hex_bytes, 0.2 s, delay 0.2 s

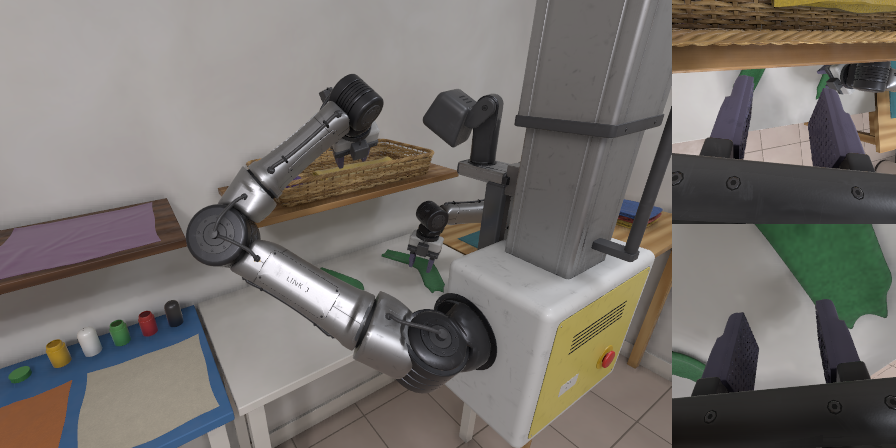R 246 599 986, -12 99 7, 89 14 -44, 46. L 24 190 787, -5 71 70, 94 -20 27, 44. Base. Camera 664, -2 41 91, 100 4 0

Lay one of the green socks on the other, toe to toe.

8D670B82F7A97F38238B76937FF92D7877B9972880800800800
